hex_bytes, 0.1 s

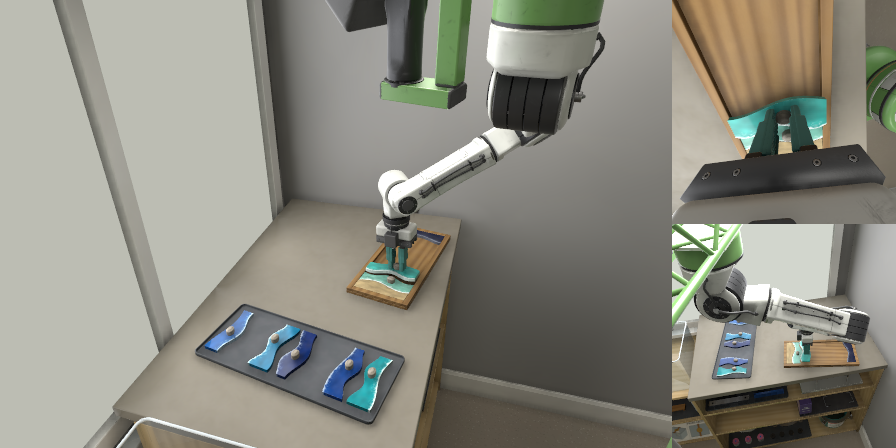R 136 756 1072, 4 100 -3, 88 -5 -47, 21. Base. Camera 802, -2 50 86, 100 4 0

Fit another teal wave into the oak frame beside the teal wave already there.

7FE7FF810800800800E07800800800
